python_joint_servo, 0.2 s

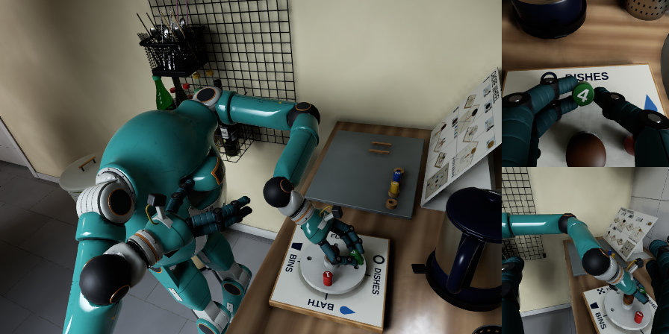R joints 31 56 32 122 130 -72 65, 344 -217 353, 22 97 -7, 98 -21 4, 126, tips 0 -75 146, 12 74 147, -12 74 147. L joints 98 24 -77 92 -139 86 1, 576 -66 91, 74 0 -68, -1 -100 -2, 13, tips 0 15 145, 12 -16 146, -12 -14 146. Torso joints 471. Base. Camera 686 -606 777, -43 68 -59, 89 44 -15
right.servo_j([0.542, 0.986, 0.556, 2.135, 2.263, -1.263, 1.143])
right.gripper.move(0.126)
right.move_thumb(0.000, -0.075, 0.146)
right.move_index(0.012, 0.074, 0.147)
right.move_middle(-0.012, 0.074, 0.147)
left.servo_j([1.717, 0.416, -1.343, 1.602, -2.427, 1.502, 0.011])
left.gripper.move(0.013)
left.move_thumb(0.000, 0.015, 0.145)
left.move_index(0.012, -0.016, 0.146)
left.move_middle(-0.012, -0.014, 0.146)
torso.move(0.471)
base.move(0.000, 0.000, 0.000)

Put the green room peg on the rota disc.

left.servo_j([1.720, 0.418, -1.299, 1.544, -2.319, 1.484, -0.062])
left.gripper.move(0.000)
left.move_thumb(0.000, 0.009, 0.142)
left.move_index(0.012, -0.010, 0.144)
left.move_middle(-0.012, -0.011, 0.145)
